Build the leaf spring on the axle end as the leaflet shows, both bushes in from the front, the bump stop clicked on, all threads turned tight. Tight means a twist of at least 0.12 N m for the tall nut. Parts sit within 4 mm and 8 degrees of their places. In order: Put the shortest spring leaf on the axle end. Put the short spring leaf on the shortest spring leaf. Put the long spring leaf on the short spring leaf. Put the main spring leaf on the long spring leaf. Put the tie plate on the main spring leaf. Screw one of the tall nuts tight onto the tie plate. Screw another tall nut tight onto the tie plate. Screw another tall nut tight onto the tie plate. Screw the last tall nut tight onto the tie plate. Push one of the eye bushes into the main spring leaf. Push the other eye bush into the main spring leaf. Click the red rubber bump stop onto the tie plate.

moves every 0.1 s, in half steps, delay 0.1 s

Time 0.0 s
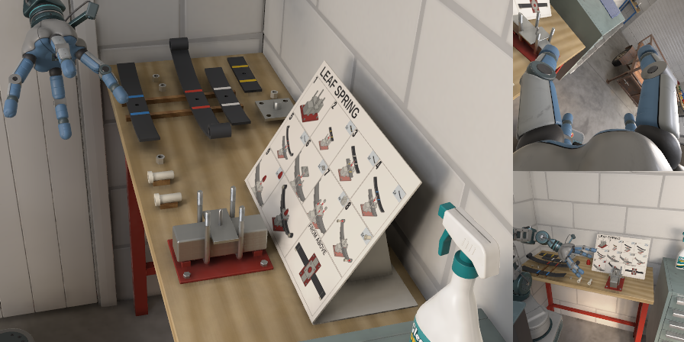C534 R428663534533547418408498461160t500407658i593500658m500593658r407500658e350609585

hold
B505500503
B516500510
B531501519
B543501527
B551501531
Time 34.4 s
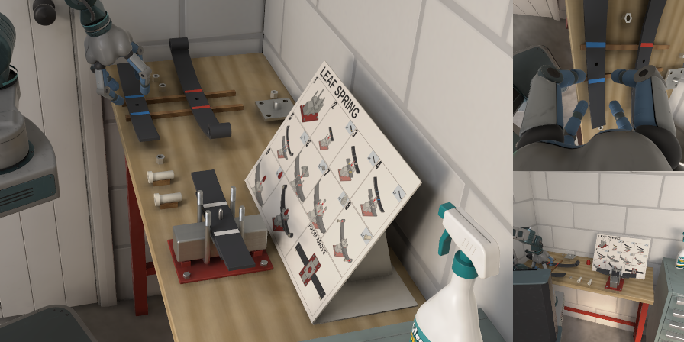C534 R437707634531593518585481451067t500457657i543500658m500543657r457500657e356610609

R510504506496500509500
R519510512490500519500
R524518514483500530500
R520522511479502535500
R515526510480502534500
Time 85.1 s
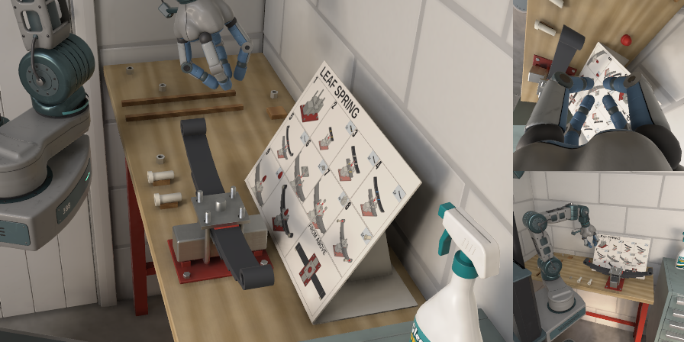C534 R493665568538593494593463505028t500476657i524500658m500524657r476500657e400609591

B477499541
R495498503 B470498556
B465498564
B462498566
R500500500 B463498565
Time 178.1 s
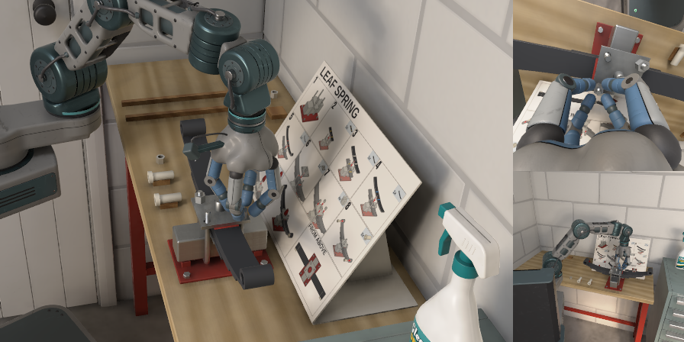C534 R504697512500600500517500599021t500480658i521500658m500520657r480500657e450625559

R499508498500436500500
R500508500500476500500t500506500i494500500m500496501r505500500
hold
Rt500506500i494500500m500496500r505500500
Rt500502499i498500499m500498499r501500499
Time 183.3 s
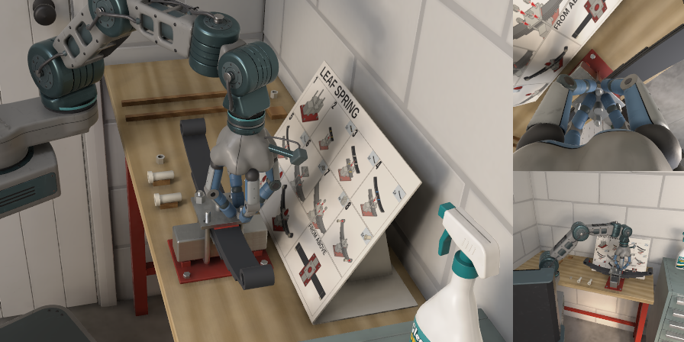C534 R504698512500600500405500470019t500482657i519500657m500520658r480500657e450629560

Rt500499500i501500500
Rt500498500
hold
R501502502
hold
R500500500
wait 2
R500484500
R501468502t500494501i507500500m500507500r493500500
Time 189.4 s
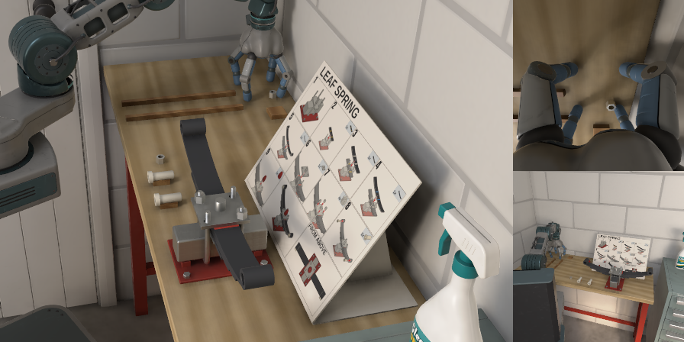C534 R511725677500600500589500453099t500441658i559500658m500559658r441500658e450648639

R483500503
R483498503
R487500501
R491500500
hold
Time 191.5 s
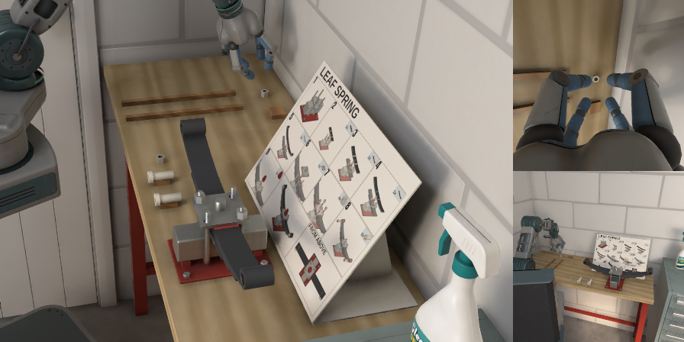C534 R508706668539590522586474456039t500472658i531500658m500530658r469500658e422624629

R512516456501494493500t500502499m500498499e499506482
R515524478498496497500t500507498i494500497m500493497r506500497e510510494
R513524495499496498500t500501500i498500500m500498500r502500500e516512500
R510518501i498500500r502500500
hold
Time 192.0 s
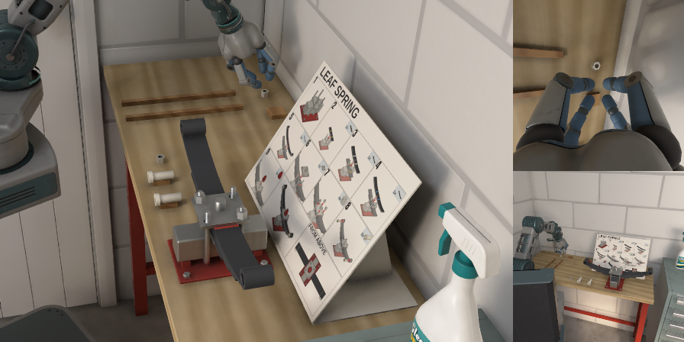C534 R511711661542588523586469460026t500478657i524500657m500523657r476500657e421624625

Rt500499500
hold
hold
R504502511496500505500
R508506523493500511500
R511510531488500523500
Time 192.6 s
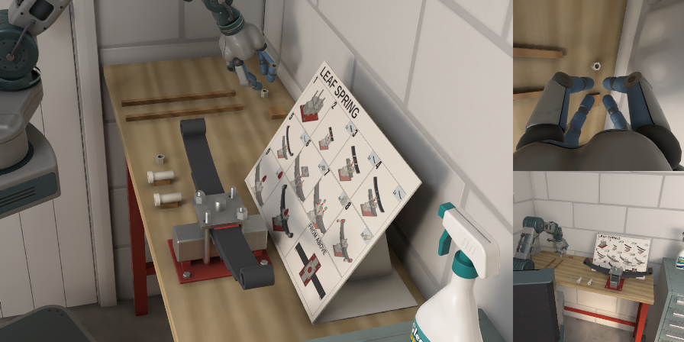C534 R512711661542588523587469461029t500476657i524500657m500524658r476500657e423625625

R514510529482502533500
R513512527480502537500
R513516523478500538500
R509520520481500536500
R507524517484500532500
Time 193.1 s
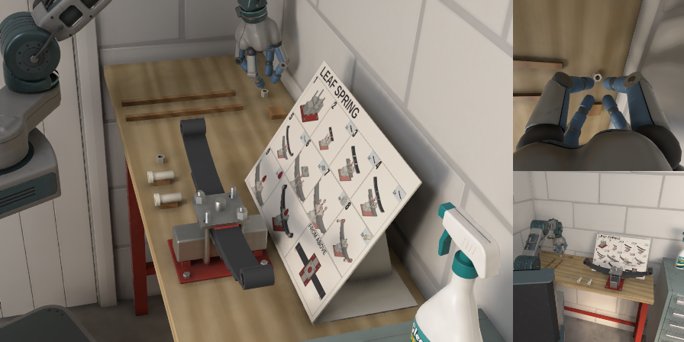C534 R514715669515599507592489463029t500476657i524500657m500524658r476500657e441636633

R504526511490500519500
R502526508
R498522505
R499522503
R500522500
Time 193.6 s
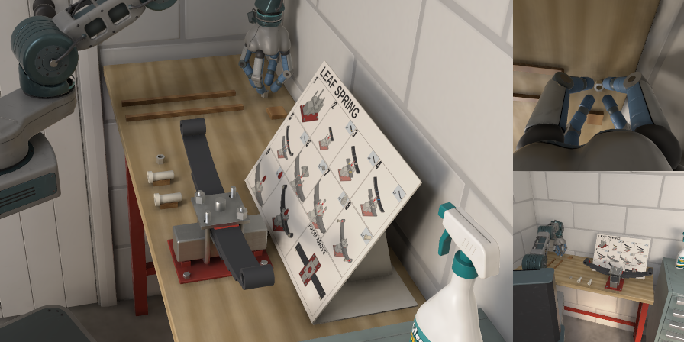C534 R515721671500600500593500463029t500476657i524500657m500524658r476500657e453647636

R502518499
R500510500
hold
hold
hold
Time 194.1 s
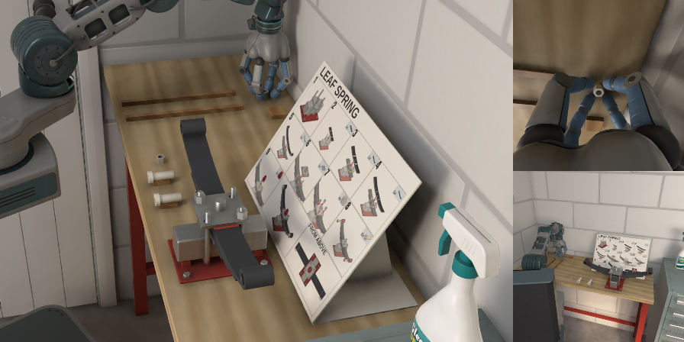C534 R515725671500600500593500463029t500476657i524500657m500524658r476500657e453648636

hold
Rt500505500i495500500m500494500r505500500
hold
Rt500505500i495500500m500494500
Rt500505500i495500500m500494500r505500500
Rt500505500i495500500m500494500r505500500
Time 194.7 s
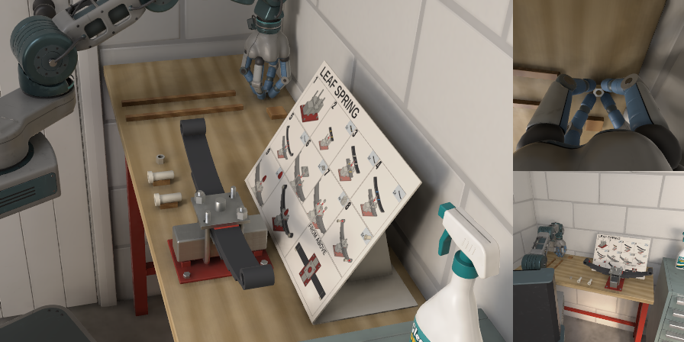C534 R515725671500600500593500463018t500481658i519500657m500518658r481500657e453648636

Rt500503500i495500500m500494499r505500500
Rt500503498i496500498m500494497r504500498
Rt500509495i488500493m500486492r512500493
Rt500514492i480500488m500478487r520500488
Rt500515492i478500487m500477486r521500487
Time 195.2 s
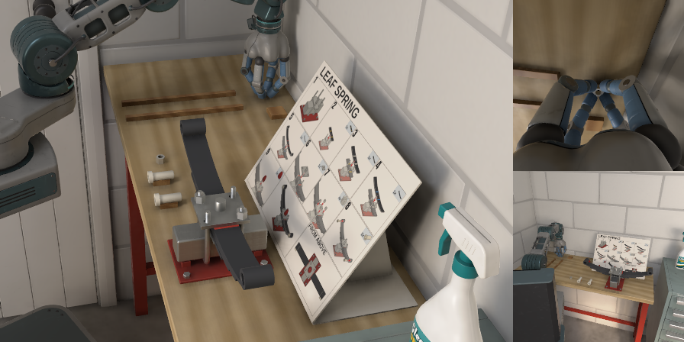C534 R515725671500600500593500463013t500484657i516500657m500515658r484500657e453648636

hold
Rm500477486r520500488
hold
hold
R502486499
R502474499
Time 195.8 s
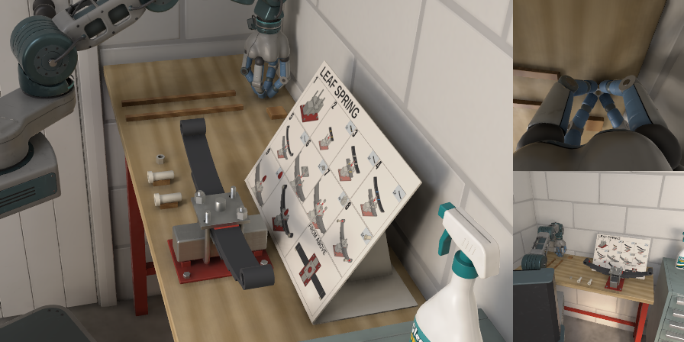C534 R515725671500600500593500463012t500484657i516500657m500515658r484500657e453648636

R500464496500498500500
R499460489501496497500
R495452466502488487500
R488446442503482477500
R483446425505476465500e396410463
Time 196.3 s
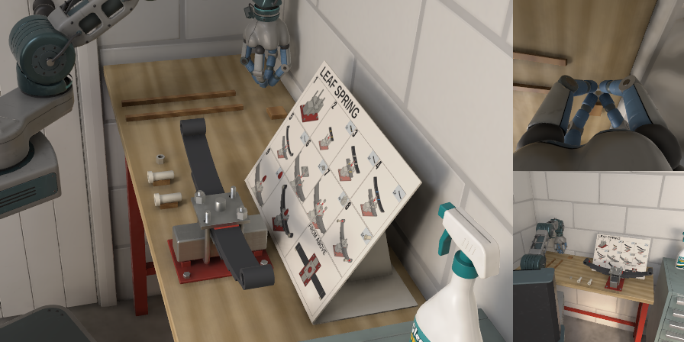C534 R515714666506600502595495469012t500484657i516500657m500515658r484500657e449641634

R482452416503472457500
R479456406497468454500
R478458397489464456500
R480458387480460470500
R481456382471456485500
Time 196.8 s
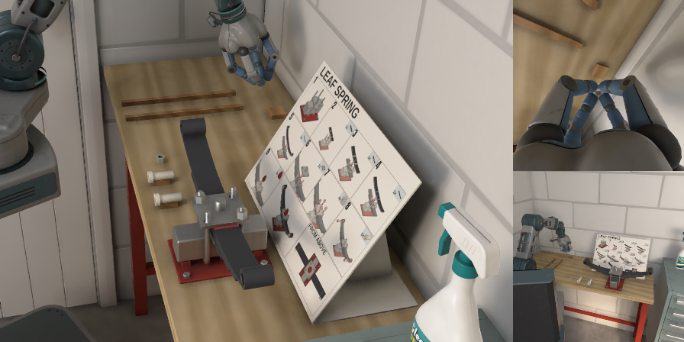C534 R510702642541591507591459498012t500484657i516500657m500515658r484500657e420620623

R483458381466452496500
R483460381464450502500
R482460379462448506500
R483460376462448506500
R481462377460446507500
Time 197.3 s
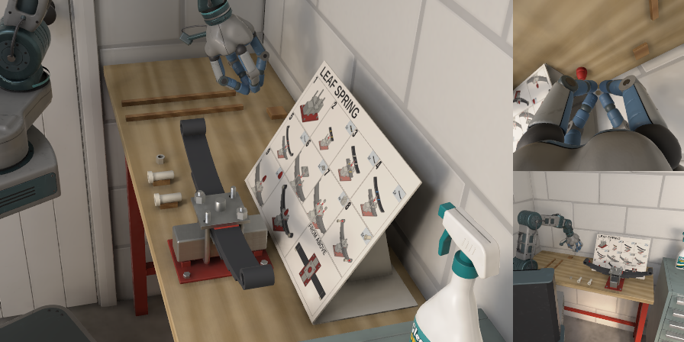C534 R505690610543590498579464550012t500484657i516500657m500515658r484500657e408612612

R481466377461444508500
R483470376462444510500
R483472374461444513500
R482478375462444515500
R482484375465446515500
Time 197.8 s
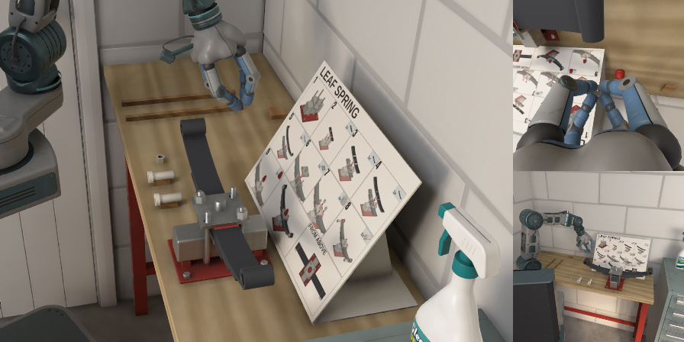C534 R500682577539591487543494590012t500484657i516500657m500515658r484500657e406610606

R481490373465448515500
R482496372466448517500
R482504372473450522500
R483510374481454527500e553518444
R487514376494458533500e575522425
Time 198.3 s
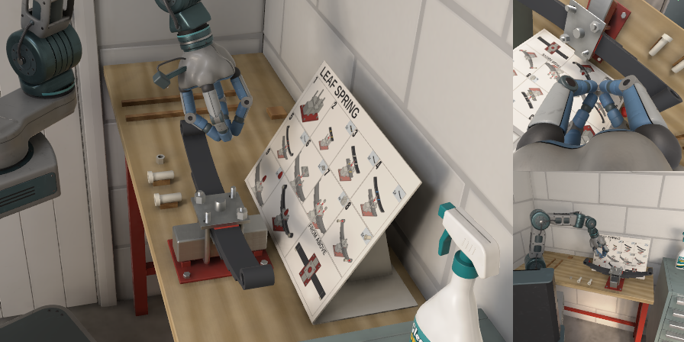C534 R495681547533592480501521598012t500484657i516500657m500515658r484500657e413610598

R486516386507460540500e596530402
R492520392516466539500
R491524404521472532500
R490524425517478522500
R491526440512484514500
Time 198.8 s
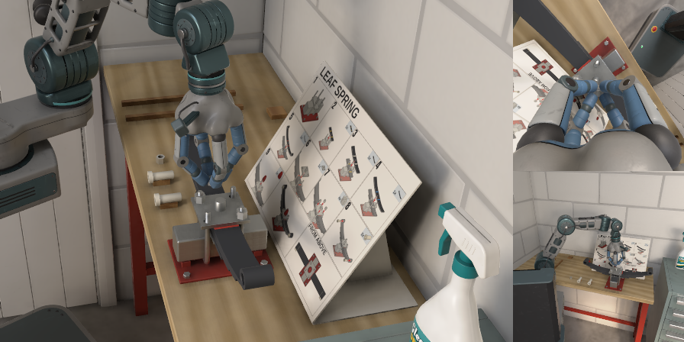C534 R490686516505600495461506592012t500484657i516500657m500515658r484500657e435618573

R495524464507488508500
R497522479502492503500
R500514491500496500500
R501504497
hold
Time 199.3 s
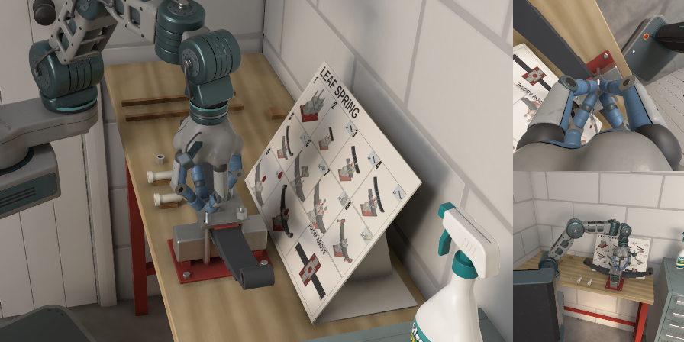C534 R489691508500600500453500588012t500484657i516500657m500515658r484500657e441622562

hold
R500500500
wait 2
R500502500
R502506499
R501510497
R500512500
